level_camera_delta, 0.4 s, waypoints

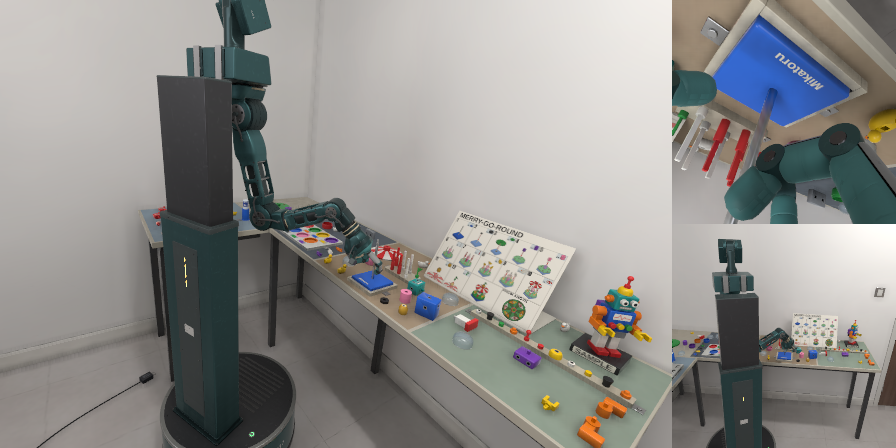R 144 500 1054, 31 89 33, -71 -1 70, 59, tips 0 -54 144, -19 -11 99, -33 19 153. Base. Camera 1391, 3 32 95, 100 -9 0

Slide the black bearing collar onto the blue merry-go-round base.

R555531430495528525499t500500500i500500500m500500500 B500500500
